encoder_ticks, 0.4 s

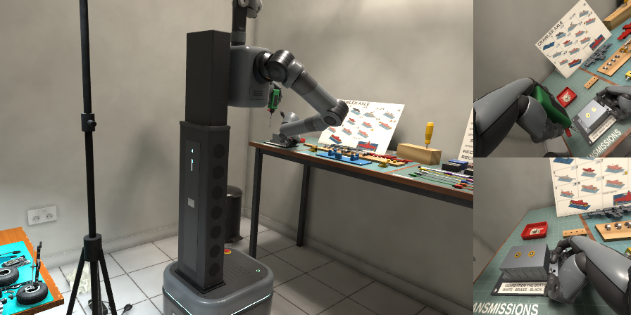R joints 40 41 -83 108 -6 -47 141, 497 72 823, 8 71 -70, 96 -24 -13, 9, tips 17 29 107, 26 65 109, 6 44 75, -13 41 66. L joints 71 93 -64 123 -104 58 -134, 498 185 1039, 1 1 -100, -99 17 0, 36, tips 17 -18 123, 26 -70 124, 6 -70 125, -16 -87 121. Torso joints 660. Base. Camera -980 -1182 1135, 65 73 -21, 75 -66 5
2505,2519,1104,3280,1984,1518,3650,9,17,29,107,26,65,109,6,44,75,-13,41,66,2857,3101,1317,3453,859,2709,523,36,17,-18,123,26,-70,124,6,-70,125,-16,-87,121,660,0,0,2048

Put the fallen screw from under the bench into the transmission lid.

2495,2514,1107,3274,1962,1519,3656,10,17,28,107,25,65,109,6,44,74,-13,41,66,2858,3102,1317,3453,861,2709,522,20,22,-55,111,24,-46,116,6,-55,119,-16,-87,121,660,0,0,2048
